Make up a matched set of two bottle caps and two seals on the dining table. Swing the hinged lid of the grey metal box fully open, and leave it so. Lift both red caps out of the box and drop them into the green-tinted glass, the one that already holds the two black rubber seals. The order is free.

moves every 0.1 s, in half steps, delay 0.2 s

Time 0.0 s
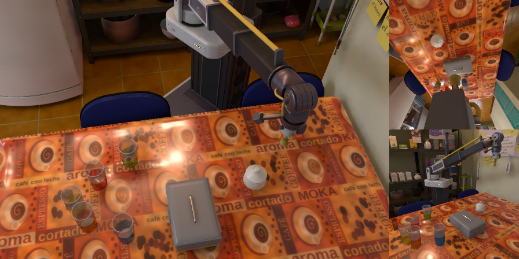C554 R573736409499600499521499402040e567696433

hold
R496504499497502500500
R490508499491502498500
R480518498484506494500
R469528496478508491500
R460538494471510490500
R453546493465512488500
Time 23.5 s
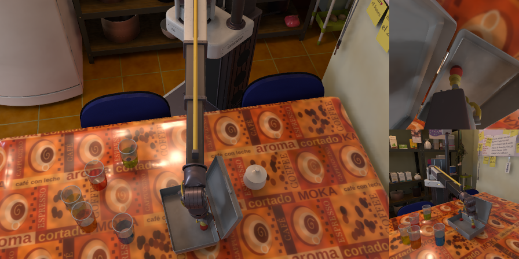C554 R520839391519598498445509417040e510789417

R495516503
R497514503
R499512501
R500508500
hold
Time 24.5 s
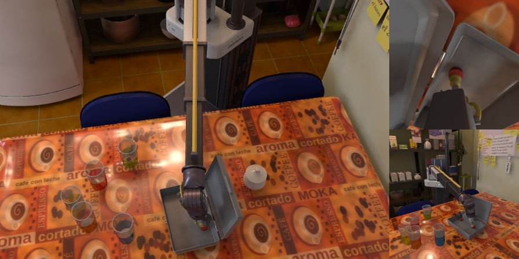C554 R519843392519598498445509417000e509792418

hold
R500502500
R500506500
R500508500
R500510500
R500512500
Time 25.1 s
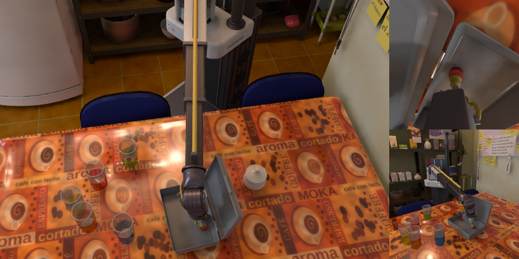C554 R519844392519598498445509417000e509793418

R500512500
R500500500
hold
hold
hold
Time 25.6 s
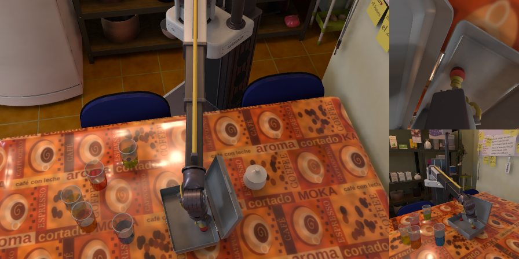C554 R519844392519598498445509417000e509794418

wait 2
R499490499500500500540
R499478499
R500472500
R500474500
R500484500
hold
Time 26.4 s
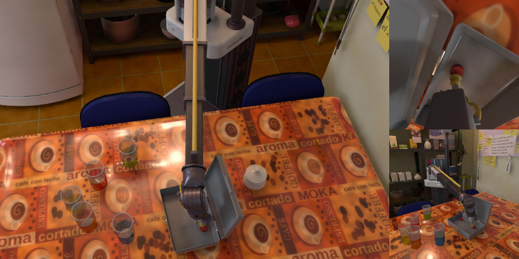C554 R519841392519598498445509417040e509790418

hold
hold
R505500494
R508500488
R509498484
R508498485
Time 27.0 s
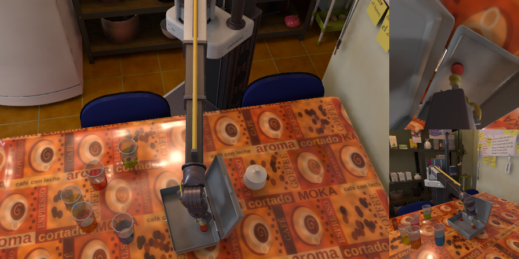C554 R519839391519598498445509417040e510789417

R506498490
hold
R500500500
hold
hold
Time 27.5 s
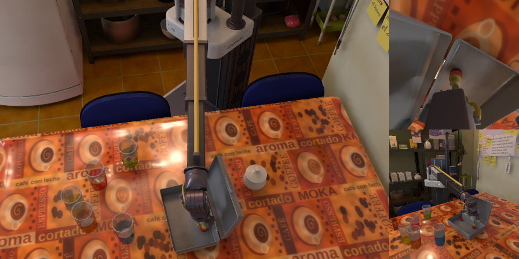C554 R521839389519598498445509417040e511789414

R499508501500500500460
R496516502
R496518502
R497514503
R499512501
R500508500
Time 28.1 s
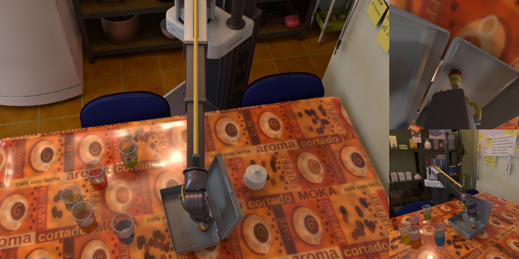C554 R520842389519598498445509417000e511791415

R500504500
R500502500
hold
hold
R499494501496500502500
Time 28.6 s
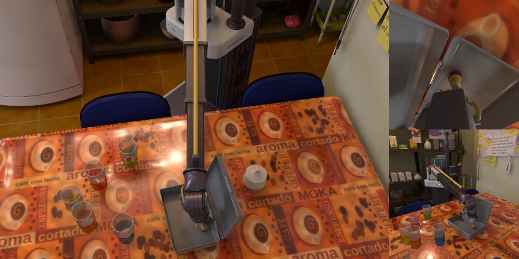C554 R520843389519598498445509417000e511792415

R496484504489500503500
R493466507479502508500
R491450510472502513500
R487436512468504515500
R484422515465504515500
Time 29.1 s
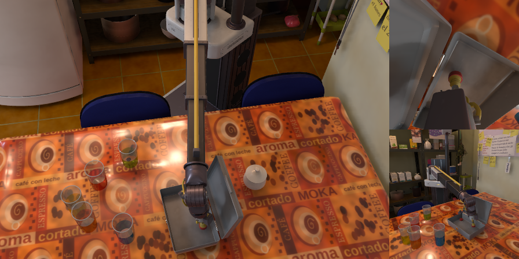C554 R519837390513598486444496417000e512787422

R479408521464504513500
R472400529467502513500
R457402539477502511500
R445414550488502508500
R430436564498502506500
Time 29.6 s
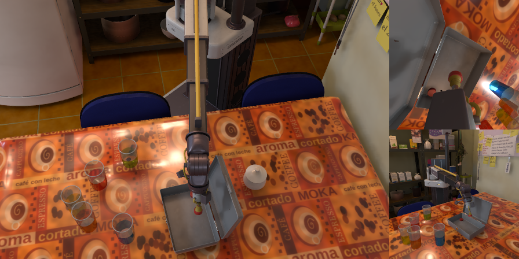C554 R512814396502591459444467424000e511770441

R422458573
R417480579502500504500
R415490580503500505500
R414496581503502505500
R414498581503502505500
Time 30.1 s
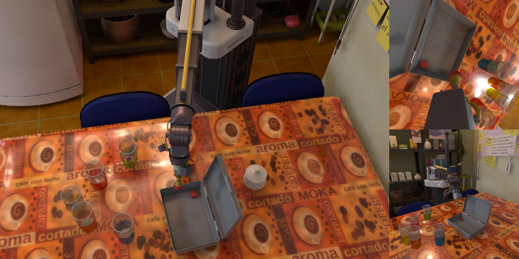C554 R493804415497591459445464425000e496761460

R414500581503502505500
R414500581503502505500
R414500581503502505500
R414500581503500505500
R411502582505500507500
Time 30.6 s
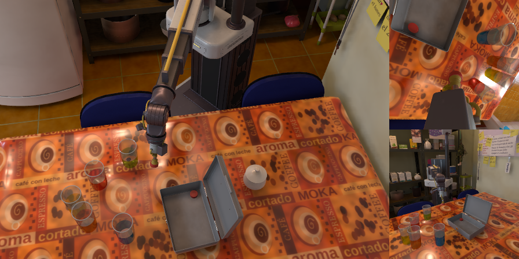C554 R471804435493592461445463425000e479760479

R415506580506502505500
R423512571507502504500
R436518560509502502500
R454520542509500502500
R470516527
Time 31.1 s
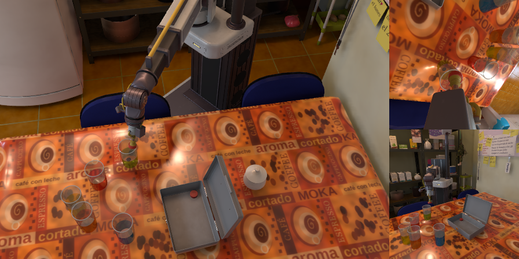C554 R450806454489593466446465423000e463762495

R485508514
hold
hold
hold
hold
R500510500503500500500
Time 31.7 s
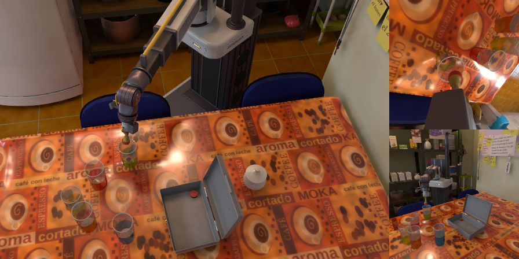C554 R446808458488594468446467422000e460763497

R501520499504500498500
R500536497508500497500
R500548497512500495500
R499556499512500495500
R499554499512500495500
